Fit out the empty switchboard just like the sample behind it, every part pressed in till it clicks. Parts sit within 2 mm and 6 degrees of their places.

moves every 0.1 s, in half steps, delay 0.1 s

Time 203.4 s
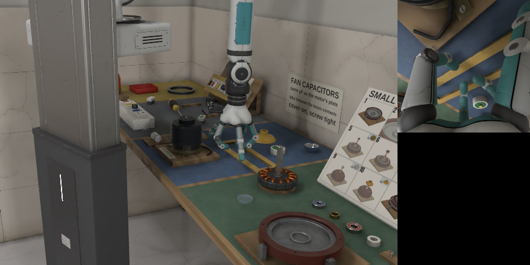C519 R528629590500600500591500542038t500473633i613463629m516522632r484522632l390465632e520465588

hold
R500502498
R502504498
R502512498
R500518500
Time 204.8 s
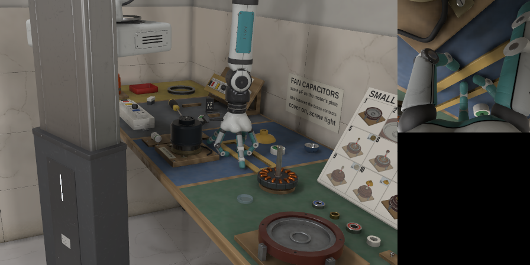C519 R529636590500600500591500543037t500474633i613463629m516522632r485522632l390465632e522471588

Rt500504500m497496500r503496500
Rt500504500m497497500r503496500
Rt500504500m497497500r503496500
Rt500504500m497496500r503496500
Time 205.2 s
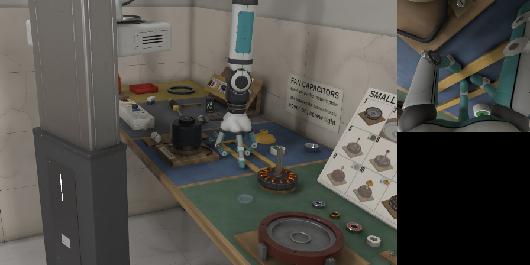C519 R529636590500600500591500542026t500479632i613463629m512517632r488517633l390465632e522472588

Rt500504500m497496500r503496500
Rt500499500m497496500r500499500
Rt500501499i499500500m500499499r501499499
Rt500504497i497501502m499498497r502497497l499499499
Rt500508495i494502505m498497496r503495496l502501502
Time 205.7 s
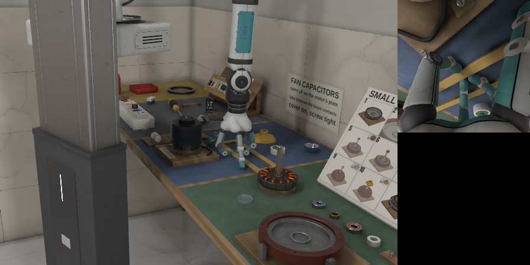C519 R529636590500600500591500542021t500480633i613463629m510514633r490515633l390465632e522471588

R500498498i494502505m497496496l505502504
R500488500501498496500i494502505m497495496r503494496l507502506
R499472506502498489500i494502505l507502505
R503436524505500476500i494502504l506502505
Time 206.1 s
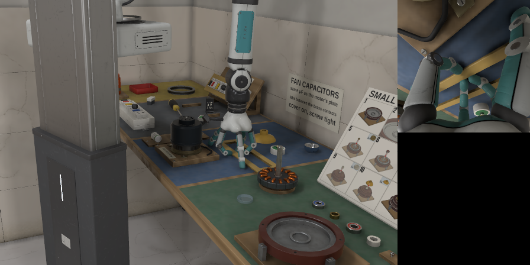C519 R529635590501600500590499543020t500482632i606465634m510515632r490515633l394466635e522471588

R509402543509500465500i494502504l505502504
R511384571515498456500i494502504l505502504
R512384596522498452500i493502504l502501502
R509408610528498457500i493502504l500499500
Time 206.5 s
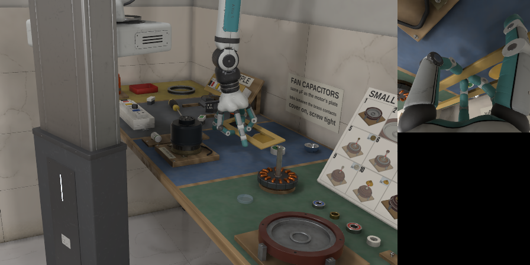C519 R532616600525596507587474543019t500482632i600468639m510515632r490515633l400468640e512454594

R503440618530498467500i493502504m498494497l499499499
R493472620528496480500
R484492618527496490500i495502503
R473500614522496499500
